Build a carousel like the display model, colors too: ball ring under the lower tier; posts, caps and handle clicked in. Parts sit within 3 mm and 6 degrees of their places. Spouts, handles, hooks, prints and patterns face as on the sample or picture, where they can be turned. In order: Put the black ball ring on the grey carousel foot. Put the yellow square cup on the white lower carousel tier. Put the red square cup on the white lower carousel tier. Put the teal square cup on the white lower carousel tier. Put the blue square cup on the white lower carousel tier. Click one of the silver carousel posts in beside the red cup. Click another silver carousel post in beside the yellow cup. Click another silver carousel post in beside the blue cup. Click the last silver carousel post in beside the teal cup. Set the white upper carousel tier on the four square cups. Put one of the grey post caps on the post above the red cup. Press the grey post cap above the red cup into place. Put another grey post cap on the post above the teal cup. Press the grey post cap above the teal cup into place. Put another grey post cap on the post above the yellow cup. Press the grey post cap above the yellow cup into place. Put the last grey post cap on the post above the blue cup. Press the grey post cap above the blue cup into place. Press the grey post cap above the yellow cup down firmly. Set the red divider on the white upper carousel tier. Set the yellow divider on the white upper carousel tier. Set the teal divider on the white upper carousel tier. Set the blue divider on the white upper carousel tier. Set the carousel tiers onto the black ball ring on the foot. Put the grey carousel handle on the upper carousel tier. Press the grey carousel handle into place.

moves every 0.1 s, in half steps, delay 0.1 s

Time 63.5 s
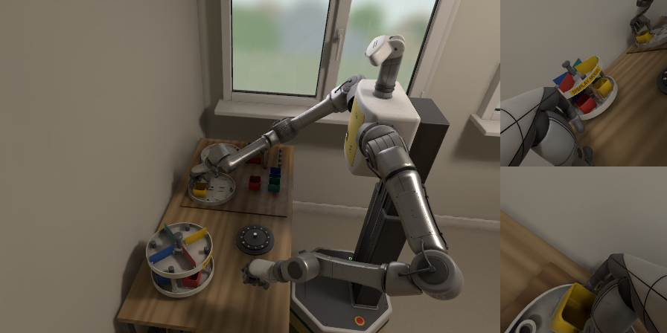C536 R443770567502600498401502512042t512509634i516586635m507549568r489546560e548706602 L510747418480598508590521463012t516469622i518428624m507453580r489457571e619671374

Rt499494500i500507500m500499502r500499502
Rt499493500i500510500m500499506r500499505
Rt499496500r500499507
Rt500501500i500503500m500500507r500499506
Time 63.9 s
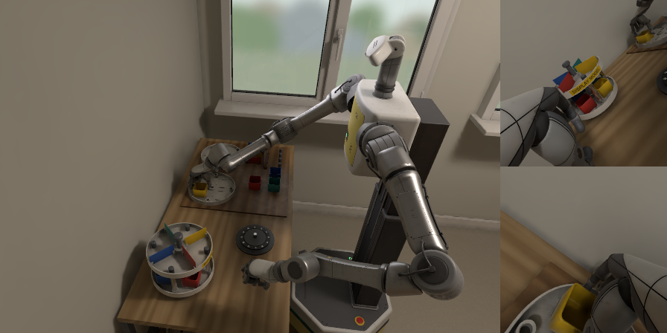C536 R443770567502600498401502512052t511503634i516595635m507548572r489545565e548706602 L510747418480598508590521463012t516469622i518428624m507453580r489457571e619671374

R502484502t500499500i500503500m500500506r500499505
R504464502t500499500m500499506r500499504e494488515
R506444501t500499500e493486523
R510434503m500500502e495486525
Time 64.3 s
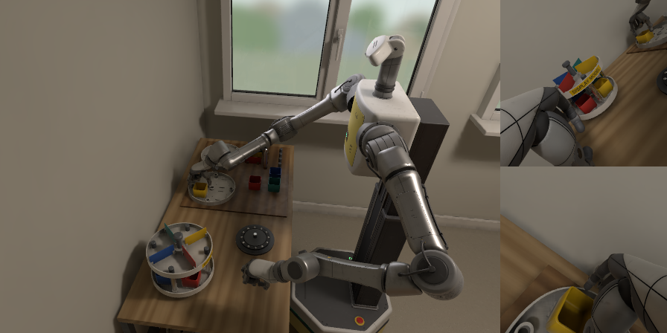C536 R444763567501600498401502512053t511503634i516598635m507547580r489544570e548705606 L510747418480598508590521463012t516469622i518428624m507453580r489457571e619671374

R536450512e515502541
R573478520500500500500r500500501e543524557
R596496527
R602500530500500500500
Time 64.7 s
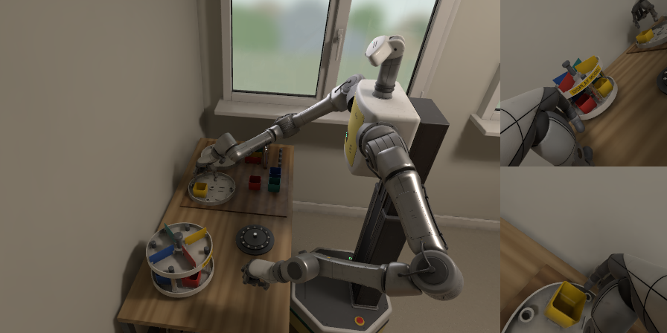C536 R456757570500600498401501512054t511503634i516598635m507547580r489544571e556709617 L510747418480598508590521463012t516469622i518428624m507453580r489457571e619671374

R602502528
R602504528502500498500
R602504528e569520552
R602504528e571514552
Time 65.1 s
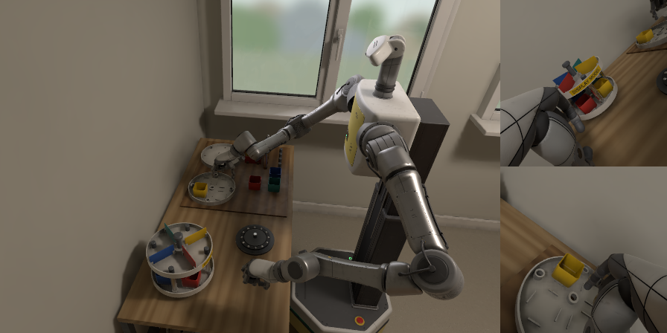C536 R477757576500600499401500512054t511503634i516598635m507547580r489544571e572715629 L510747418480598508590521463012t516469622i518428624m507453580r489457571e619671374

R602504528502498500500e574514548
R602504528e576512544
R602506528e578508543
R600506529
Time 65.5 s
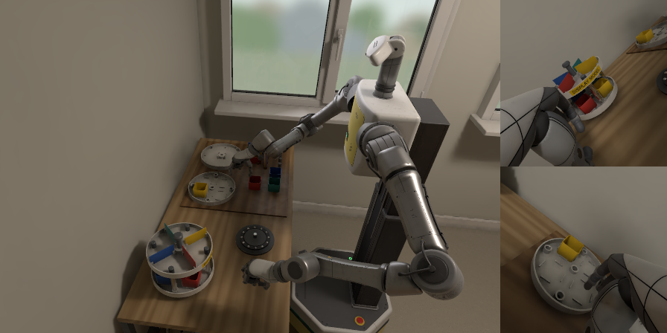C536 R499758581499600500401499511054t511503634i516598635m507547580r489544571e589718639 L510747418480598508590521463012t516469622i518428624m507453580r489457571e619671374

R583512523
R558520515
R533524510
R513520505
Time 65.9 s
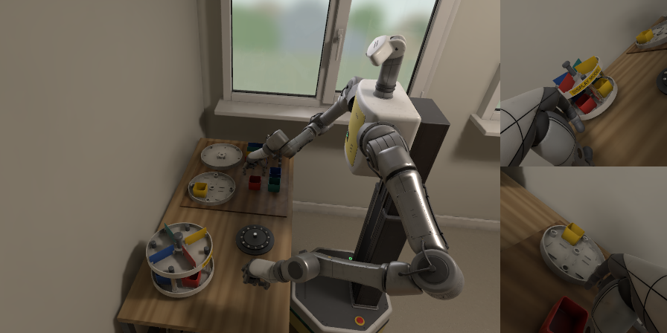C536 R512761585500600500401500511054t511503634i516598635m507547580r489544571e601719643 L511746418480598508590521463012t516469622i518428624m507453580r489457571e619671374

R504514502
hold
R502500502
hold
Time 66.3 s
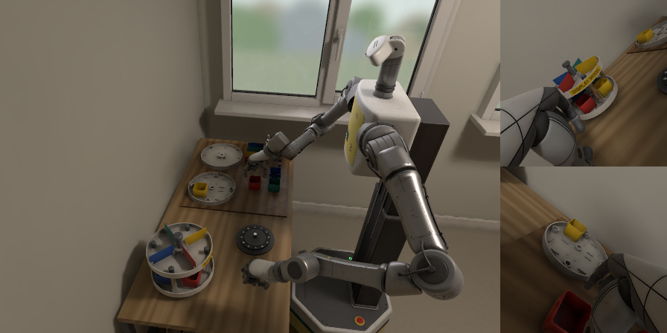C536 R512763585500600500401500511054t511503634i516598635m507547580r489544571e602719643 L510747418480598508590521463012t516469622i518428624m507453580r489457571e619671374

hold
R500506502500500502500t501504500i500496500
R500516500t501505500i500495500
R500526500i500495500
R502532502t501505500i500495500
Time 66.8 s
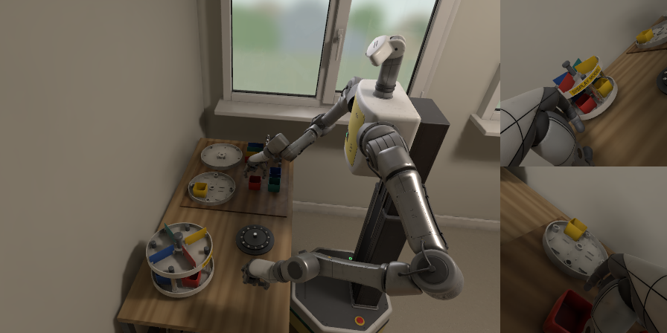C536 R512766585500600500401500511047t512507634i516594635m507547580r489544571e603720642 L510747418480598508590521463012t516469622i518428624m507453580r489457571e619671374

R502530502t501504500i500495500e504504498
R502520502t501504500i500495500
R502510502t501504500i500495500
Rt500499500i500495500
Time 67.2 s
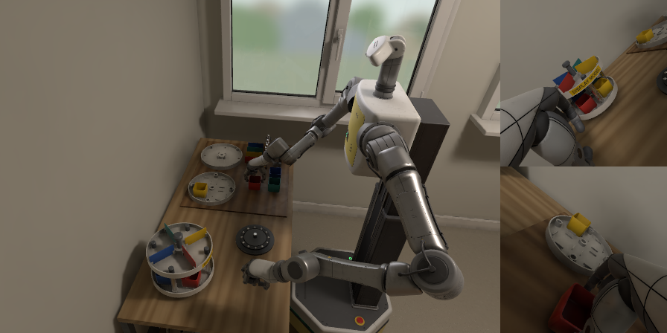C536 R512771585500600500401500511041t512511634i516589635m507547580r489544571e603721642 L510747418480598508590521463012t516469622i518428624m507453580r489457571e619671374

Rt500499500i500499500
Rt500505500i500495500m500500499r500500499
Rt501511500i501489499m500500496r500500497
Rt500515499i501486498
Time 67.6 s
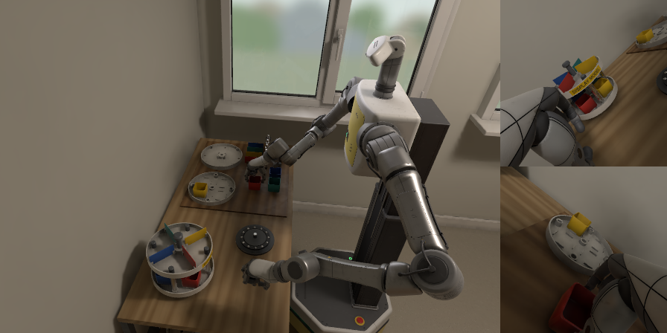C536 R512771585500600500401500511038t512512634i516586636m507547579r489544570e603721642 L510747418480598508590521463012t516469622i518428624m507453580r489457571e619671374

Rt500514499m500500497r500500497
R500488502t500515498i501486498m500500497r500500497
R500472502t500515498m500500497r500500497
R492456503t500515498m500500497r500500497
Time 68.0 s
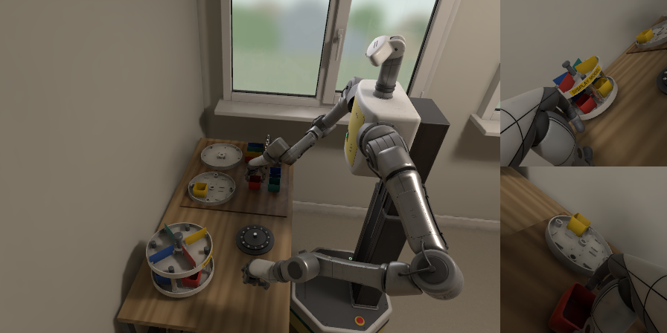C536 R512769585499600500401499511038t512513634i516585635m507547574r489544566e603721642 L510747418480598508590521463012t516469622i518428624m507453580r489457571e619671374

R480448502t500515499m500500497r500501497
R452456504t500515499m500500497r500501497
R420472507t500515499m500500497r500501497e429480492
R402482507t500515499m500500497r500501497e418478485
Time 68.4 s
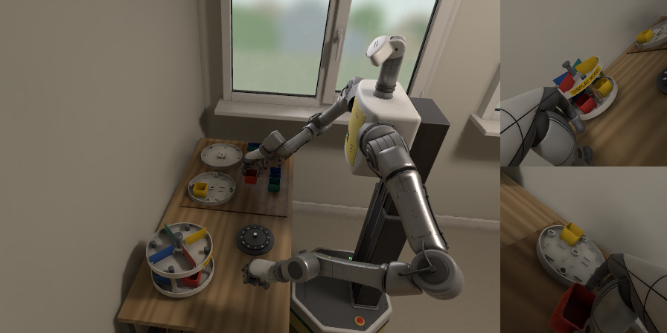C536 R501760586500600500401500511038t512513634i516585635m507547571r489545563e593717642 L511746418480598508590521463012t516469622i518428624m507453580r489457571e619671374

R398486510t500515499m500501497e421478481
R398484510t500515498r500501499e423478477
R400482508t500515498m500501499r500501499e424476473
R400484510t500515498
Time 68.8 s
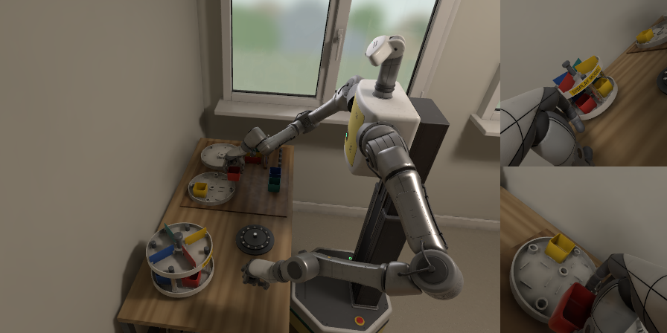C536 R479758587500600500401500511038t512513634i516585635m507548568r489546560e576712637 L510747418481598508590521463012t516469622i518428624m507453580r489457571e619671374

R398484510t500515499
R398484510t500515499
R400484508t500515499
R410496508t500515498
